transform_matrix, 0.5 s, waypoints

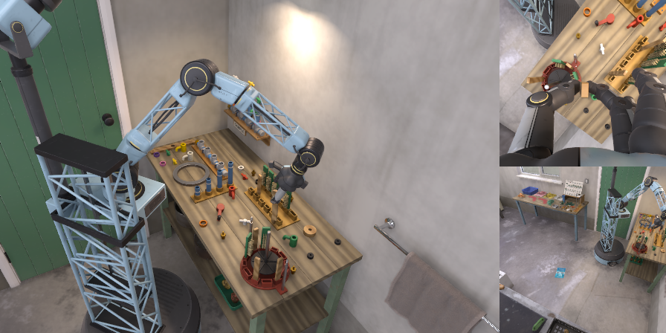R 272 -580 328, 2 39 -92, 100 2 3, 4, tips 0 -15 175, 30 95 176, 0 12 178, -30 95 176. Base. Camera -801 -874 1291, 75 29 -59, 39 -92 5
matrix: -0.031 0.999 0.019 0.272 0.919 0.021 0.394 -0.580 0.394 0.030 -0.919 0.328; gripper: 0.004; thumb: 0.000 -0.015 0.175; index: 0.030 0.095 0.176; middle: 0.000 0.012 0.178; ring: -0.030 0.095 0.176
base: 0.000 0.000 0.000

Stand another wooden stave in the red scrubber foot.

matrix: -0.007 1.000 0.026 0.263 0.915 -0.004 0.403 -0.607 0.403 0.027 -0.915 0.240; gripper: 0.000; thumb: 0.000 0.003 0.167; middle: 0.000 -0.016 0.163
base: 0.000 0.000 -0.001
